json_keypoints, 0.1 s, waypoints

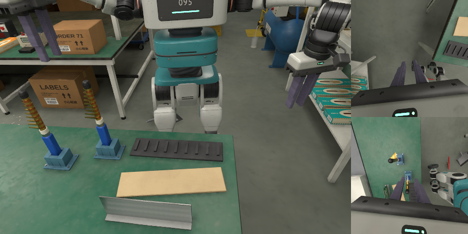R 434 -389 371, 0 0 -100, -93 36 0, 34. L 457 324 177, -10 -3 -99, 21 -98 0, 26. Base. Camera 1028 -31 590, -79 -3 -62, 1 100 -6
{"right": {"points": [434.1, -389.9, 491.3, 459.4, -399.0, 371.4, 409.3, -379.9, 371.3]}, "left": {"points": [469.1, 326.7, 296.5, 461.5, 301.3, 177.3, 451.9, 346.1, 177.1]}, "base": [0.0, 0.0, 0.000]}

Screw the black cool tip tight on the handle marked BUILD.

{"done": true}
